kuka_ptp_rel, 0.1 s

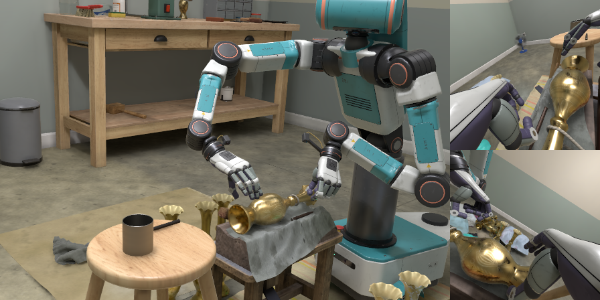R joints 113 16 -130 72 1 48 77, 574 61 484, -24 29 -93, -20 92 34, 78, tips 15 1 122, 21 94 122, 4 95 123, -12 94 120, -28 93 103. L joints 11 20 -54 139 -45 -111 109, 371 96 449, 34 -16 -93, -44 -90 0, 10, tips 18 -28 104, 18 -68 105, 6 -36 87, -9 -31 78, -18 -32 70. Torso joints 52. Camera 1311 1176 984, -49 -83 -27, -87 49 5

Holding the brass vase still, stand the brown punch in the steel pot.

R: PTP_REL {A1 -1.65, A2 -0.71, A3 0.18, A4 -1.29, A5 -0.18, A6 -0.26, A7 -0.70}
R: GRIP(76.2)
R: SET_thumb({thumb_x 0.0, thumb_y 1.9, thumb_z 0.0})
R: SET_ring({ring_x 0.0, ring_y -2.4, ring_z 0.0})
R: SET_little({little_x -0.4, little_y -1.5, little_z 0.6})
L: GRIP(9.8)
